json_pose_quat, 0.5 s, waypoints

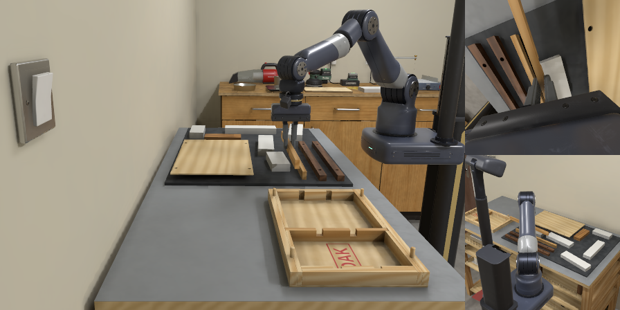R 523 392 87, 0 2 -100, 100 -2 0, 11. Base. Camera 705 1666 409, -1 -96 -27, -100 1 1
{"arm": {"position": [0.523, 0.392, 0.087], "rotation": [0.007, -0.714, -0.700, -0.004], "gripper": 0.011}, "base": [0.000, 0.000, 0.000]}

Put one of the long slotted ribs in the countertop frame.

{"arm": {"position": [0.524, 0.392, 0.087], "gripper": 0.000}, "base": [-0.001, 0.148, -0.002]}
